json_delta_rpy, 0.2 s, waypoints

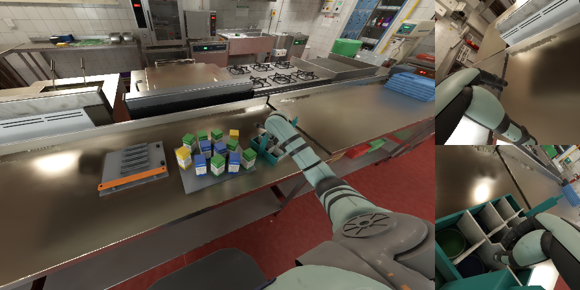R 499 -504 65, 0 0 -100, 45 -89 1, 4, tips 14 31 105, 18 49 105, 3 46 105. L 420 503 335, 0 0 -100, -77 -64 0, 81, tips 13 10 103, 18 -89 104, 3 -90 105. Base. Head -22 41. Camera 108 -31 569, 65 -28 -71, -37 -93 3

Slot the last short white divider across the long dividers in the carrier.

{"right": {"position": {"x": -0.2, "y": 0.0, "z": 0.2}, "grip": 0.33, "thumb": {"thumb_x": -1.0, "thumb_y": -13.2, "thumb_z": -1.0}, "index": {"index_x": 0.0, "index_y": 13.2, "index_z": 0.0}, "middle": {"middle_x": 0.5, "middle_y": 13.3, "middle_z": 0.0}}, "left": {"position": {"x": 0.1, "y": 0.2, "z": -0.1}}, "base": {"forward": 0.0, "left": 0.1, "turn_left": 0.0}, "head": {"pan": 0.2, "tilt": 0.0}}
